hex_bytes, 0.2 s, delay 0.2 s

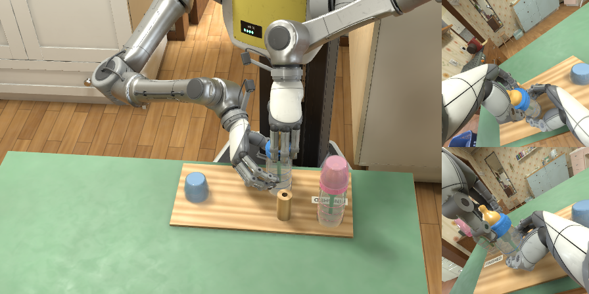R 83 1042 995, 81 41 -43, -47 0 -88, 51, tips 13 17 134, 25 83 135, 7 84 135, -11 82 131. L 83 967 996, 0 100 0, 3 0 100, 50, tips 13 -17 134, 26 -83 135, 7 -83 135, -11 -76 131. Camera 1106, -3 70 72, 100 4 0

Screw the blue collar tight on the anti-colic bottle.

8027FE803800800800A6E8008008008008008008008008008008008007E981280F7F7808CE0AA9800800800800800800800800800800800800
